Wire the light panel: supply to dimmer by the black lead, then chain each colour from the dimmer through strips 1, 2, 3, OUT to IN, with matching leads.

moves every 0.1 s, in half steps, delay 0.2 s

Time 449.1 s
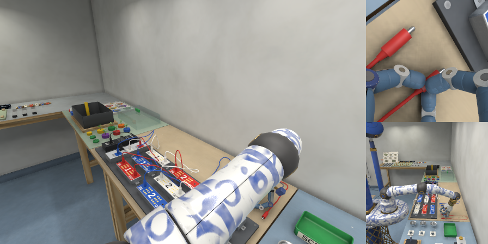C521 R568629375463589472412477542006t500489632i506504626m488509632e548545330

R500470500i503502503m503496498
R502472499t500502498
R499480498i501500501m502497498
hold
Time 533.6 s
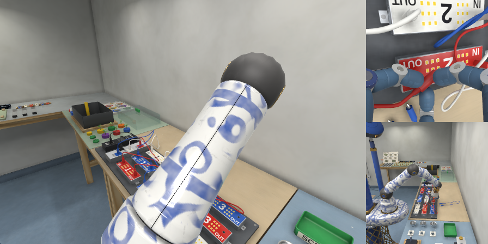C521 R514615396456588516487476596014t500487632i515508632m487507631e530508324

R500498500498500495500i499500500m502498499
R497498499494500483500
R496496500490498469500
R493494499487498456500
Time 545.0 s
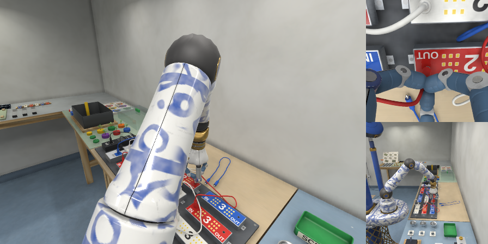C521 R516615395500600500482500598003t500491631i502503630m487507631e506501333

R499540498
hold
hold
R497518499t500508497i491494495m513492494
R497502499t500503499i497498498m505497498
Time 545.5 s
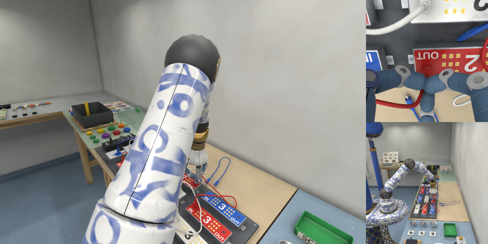C521 R516615395500600500482500598003t500491630i502503629m487508631e506501334

R500496500t500499500i500500499m500500499
R502494499t500498499i501501499m499501499
R504494500t500498499i502501500m498501500
R503496501t500502502i501499503m500500502
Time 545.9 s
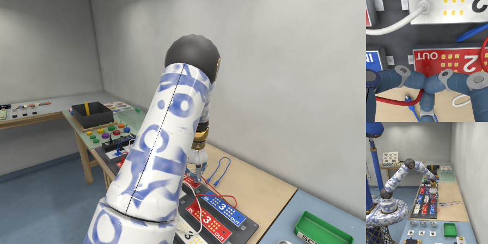C521 R516614395499600499482501598003t500490631i502503630m488507631e506501333

Rt500503502m502499502
Rt500503501
Rt500505500i497497501m504498501
Rt500501500m504497500
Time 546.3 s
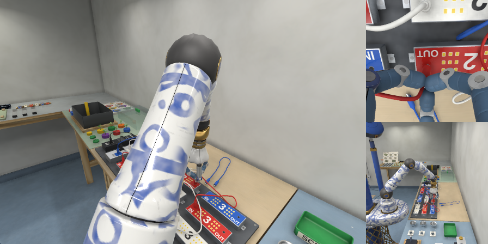C521 R517614395499600499482501598003t500491633i504503632m488507632e507501333

R497506499t500502498i498498498m502498498
R497514499t500507495i492494493m508495494
R497520499t500511492i488492488m513493490
R497524499t500513492i486491488m515492489
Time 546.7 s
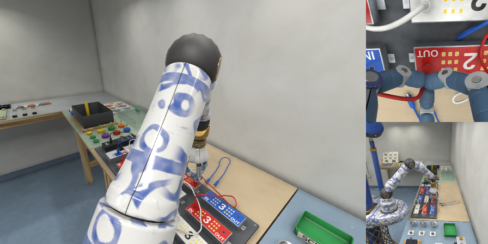C521 R516614395499600499482501598002t500490633i503502633m488506633e506501333

R497530499
R496536502498500501500
R498540501i487491489
R498542501
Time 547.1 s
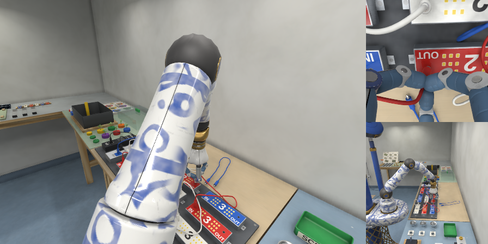C521 R516614395499600500482500598002t500491632i502503632m487507632e506501334

hold
hold
R505532496
hold
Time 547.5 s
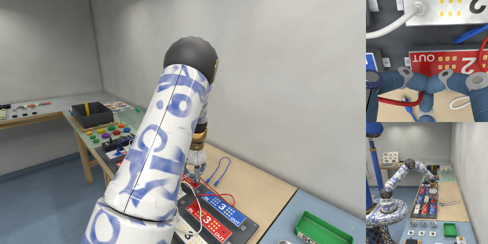C521 R515616396500600500482500598000t500494630i502503630m487506630e506502334

Rt500509496i488491491m516492492
R507528497t500504498i494494495m511495495
R510526498t500494501i506501500m503500500
R510522498t500487503i515506502m497503502
R507518497t500486504i516507504m495504504
R505512498t500485506i516508505m493506506
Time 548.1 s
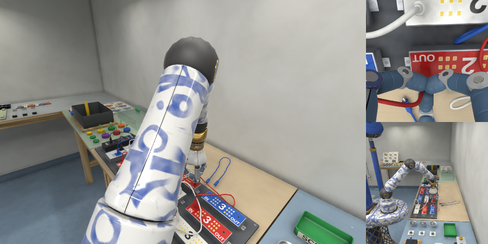C521 R516617396500600500482500598003t500491627i504504628m488506628e506502335

Rt500485507i507504502m492507507
R506506495t500485508i502501501m493506506
R503500497t500492506m500501500
R494478501t500505499i496498498m505497497
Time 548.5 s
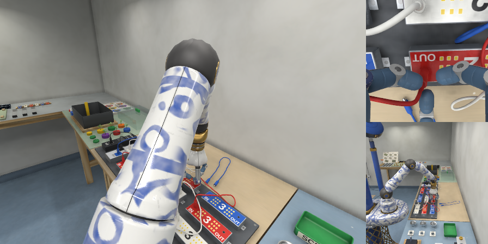C521 R516617396499600499482501598027t500479631i518511633m481511633e507503335

R489464505i498499500m503498499
R482454508i497498498m503498498
R474448510t500505498i495497497m505497497
R470440511t500499500i499499500m501499500
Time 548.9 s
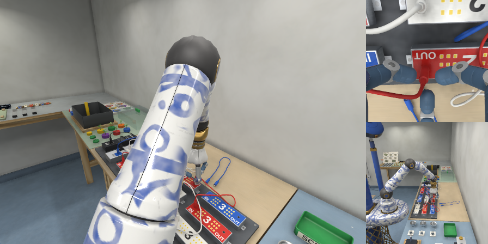C521 R515612396499600499482501598022t500480632i516509632m484510632e505500333

R474438512t500502499i497498499m503498499
R484448507t500499501i503502502m497501502
R491462504
R496480502
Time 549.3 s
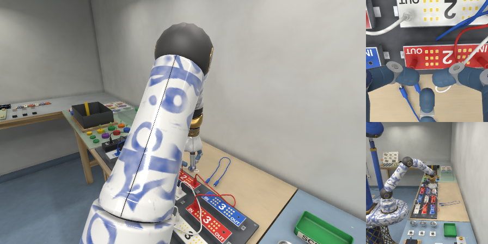C521 R509600399499600499482501598016t500482631i513507631m487508631e501496329

hold
hold
hold
R522498495497484503500
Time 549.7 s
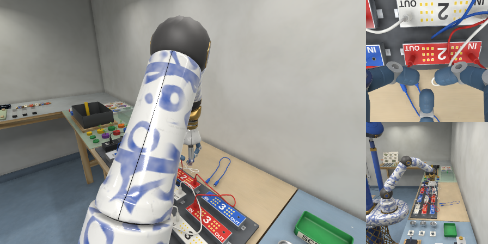C521 R509596399499600499482501598021t500482632i516509632m484509632e501495328

R547496488494466507500
R575494482494448511500
R593496478493434514500
R607504474493422519500
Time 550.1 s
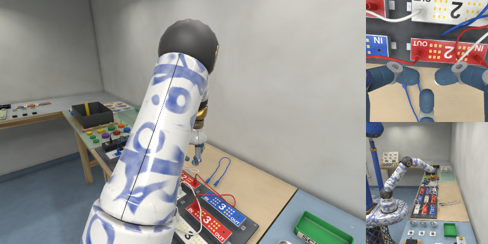C521 R517596397495600495462503592021t500482632i516509632m484509632e507497328

R610516470495418522500
R602520469496422521500
R591520472498432521500
R567516479498450516500
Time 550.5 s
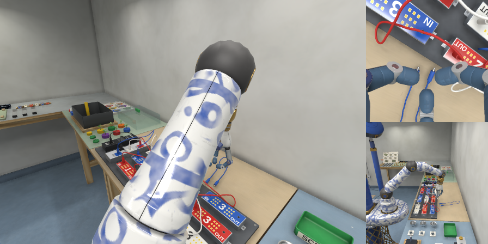C521 R539598390486598485418498558021t500482632i516509632m484509632e523506328

R546512486499466512500
R523506492501480506500
hold
hold
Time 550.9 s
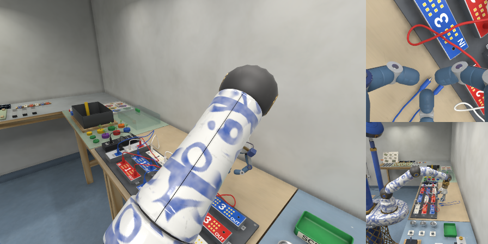C521 R549600387482596479406489533021t500482632i516509632m484509632e531513329

R500500500
B500501500
B500507500
B500519500
B501530501
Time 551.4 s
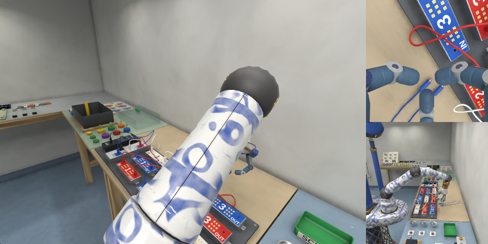C521 R549600387482596480406490533021t500482632i516509632m484509632e530513329

B501536501
B501535501
B500529500
B500517500
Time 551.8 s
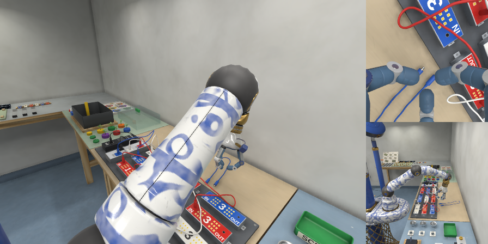C521 R541600397482596479406490533021t500482632i516509632m484509632e521513340

hold
hold
hold
hold
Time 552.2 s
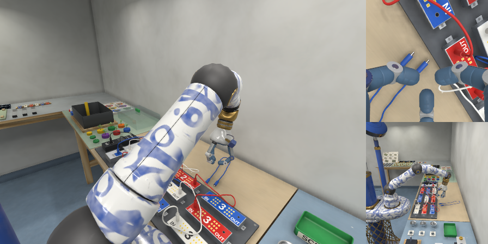C521 R537600401482596479406490533021t500482632i516509632m484509632e519513343

hold
hold
R514512516499486503500
R526528532499472507500
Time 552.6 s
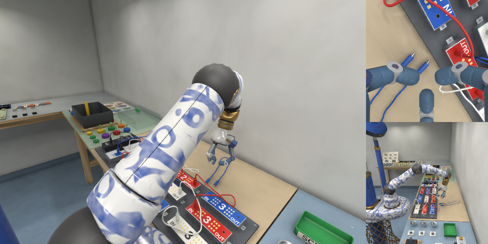C521 R537600401482596479406490533021t500482632i516509632m484509632e519513343

R533554544498464510500
R532572542498466510500
R518584520493478510500
R500582496487492510500
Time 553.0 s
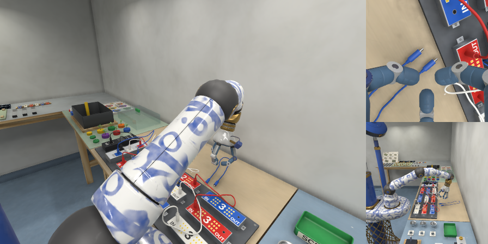C521 R542608407481595474402485515021t500482632i516509632m484509632e522531353

R486558478483498510500
R482532475483500510500
R488510483488500508500
hold
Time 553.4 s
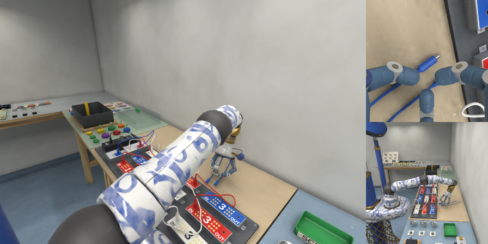C521 R542622406476590464403478510021t500482632i516509632m484509632e522545358

R499498498
R499500498
hold
hold
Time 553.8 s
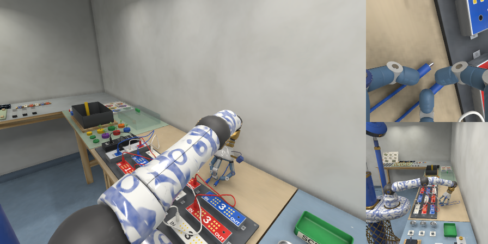C521 R541622404474588461403476511021t500482632i516509632m484509632e522546359

R502508499
R504518498502502499500
R503520497
R505516496
R512510492
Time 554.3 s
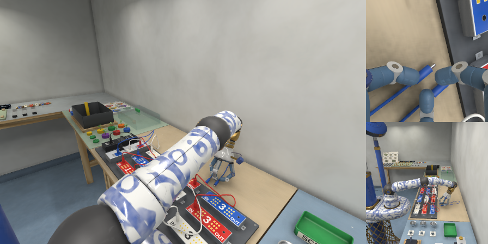C521 R541625404474588461404476512021t500482632i516509632m484509632e522547358

R518506487
R523502483500494500500
R522500486500488500500
R512496492
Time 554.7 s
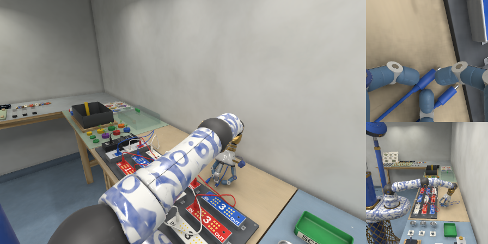C521 R544627402474588461403476511021t500482632i516509632m484509632e524548357

R500492500499496498500
R496490502
R496492502
hold
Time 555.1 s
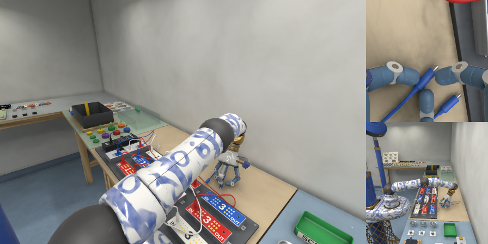C521 R546626401476589460403477506021t500482632i516509632m484509632e524547357

hold
hold
R500502500501492502500
R500504500501476502500
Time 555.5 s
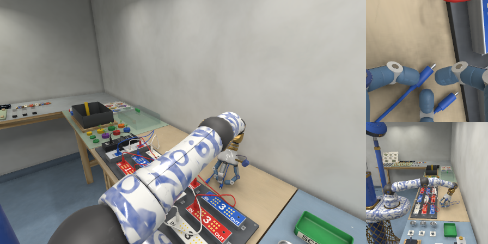C521 R545625401477588460403477506021t500482632i516509632m484509632e524547357

R501508502500474500500
R498510501500486500500
R500510500
R500510500
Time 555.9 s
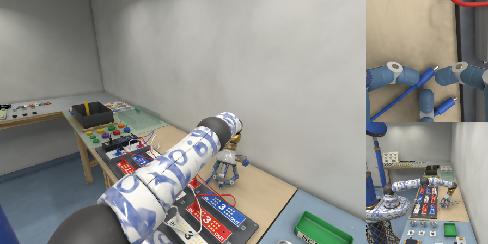C521 R546627401482588457403476493021t500482632i516509632m484509632e522548359

R500510500
R500510500
R500500500
R500498500t500499501
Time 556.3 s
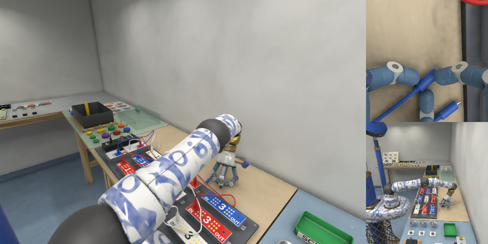C521 R546628401482588457403476493021t500482632i516509632m484509632e522549359

hold
Rt500499501
Rt500499501
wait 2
R500506500
R500512500
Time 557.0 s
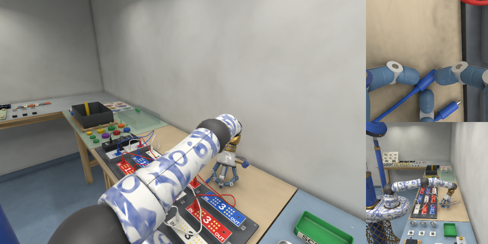C521 R546628401481588457403476493021t500482633i516509632m484509632e522549359

R500514500t500498501
hold
Rt500497502m499500501
Rt500496502
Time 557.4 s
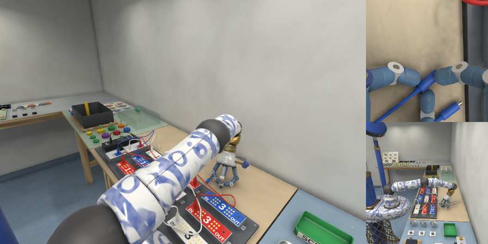C521 R546629401482589457403477493020t500483631i516510632m485510632e522549359

Rt500498502
Rt500503502i496498501m503497501
R497514499499498503500
Rt500504501m503497501
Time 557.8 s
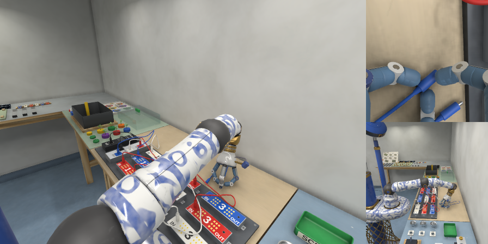C521 R546629401482589457403477493019t500484632i516510632m485509632e522549359

Rt500504500i495497500m498500500
Rt500501500
R499516498t500498500
hold
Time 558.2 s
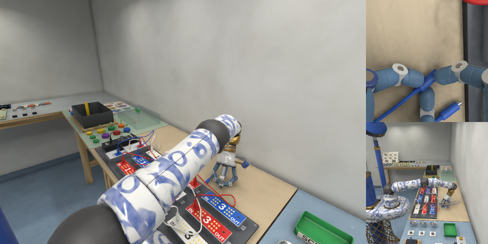C521 R546629401482588457403477492015t500488632i516509632m486508632e522550359

hold
hold
Rt500501500i497499499m502499499
Rt500503498i494497497m505497497
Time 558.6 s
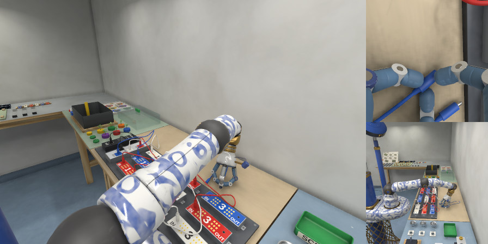C521 R546629401482588457403476492016t500487632i516509632m486508632e522550359

Rt500506497i491495495m508495495
hold
Ri496497500
R497514499i499499502m507494495
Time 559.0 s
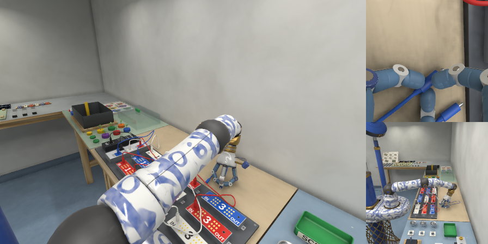C521 R546629401483589457403477493009t500488631i510506627m488509631e522550359

Rt500505497i501500504m507493495
hold
Ri502501505m507492495
hold
